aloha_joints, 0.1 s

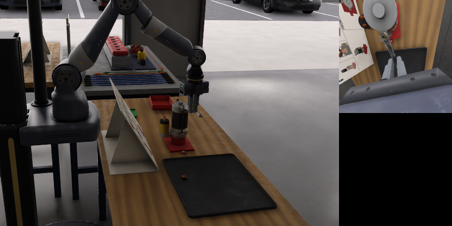R joints 13 42 79 1 59 66, 544 -112 212, 1 1 -100, 98 18 1, 11. Torso joints 587. Base. Camera 40 -1538 783, 26 90 -36, 97 -26 4
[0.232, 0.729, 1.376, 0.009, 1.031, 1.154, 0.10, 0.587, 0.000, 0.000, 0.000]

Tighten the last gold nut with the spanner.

[0.243, 0.703, 1.425, 0.004, 1.019, 1.328, 0.00, 0.587, 0.000, 0.000, 0.000]
